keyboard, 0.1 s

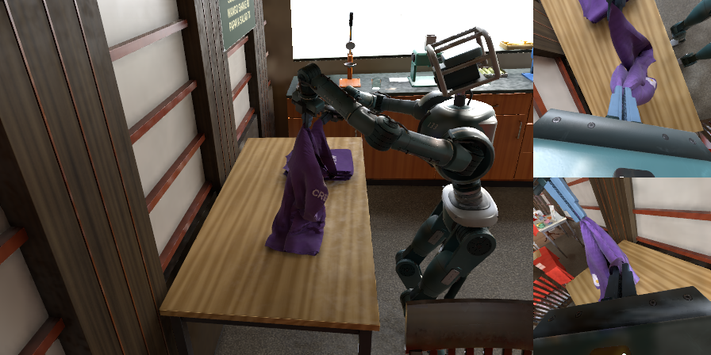R 161 590 1555, -71 35 -61, -65 1 76, 3. L 105 527 1410, -3 92 38, 66 31 -69, 4. Base. Camera 1811, -3 46 89, 100 7 0

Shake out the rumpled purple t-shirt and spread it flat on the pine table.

R> d1 r7 w5 l1 x3 L> d1 r5 s5 q3 x4
